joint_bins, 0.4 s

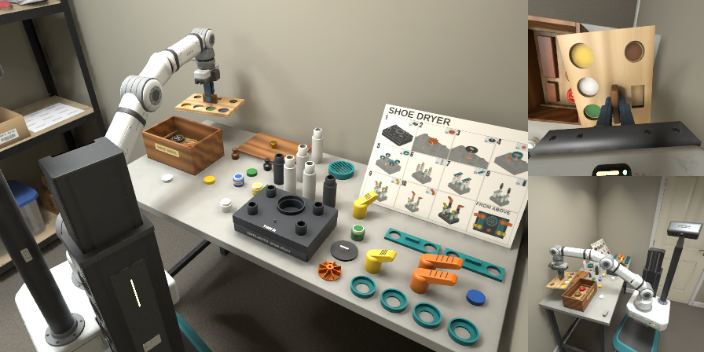R joints 65 48 38 0 94 90, 355 -622 178, 0 0 -100, 44 -90 0, 12. Torso joints 305. Base. Camera -858 155 752, 64 -54 -55, -67 -74 -4

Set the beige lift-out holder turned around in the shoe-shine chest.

125 98 182 129 104 3 0 128 128 128 128
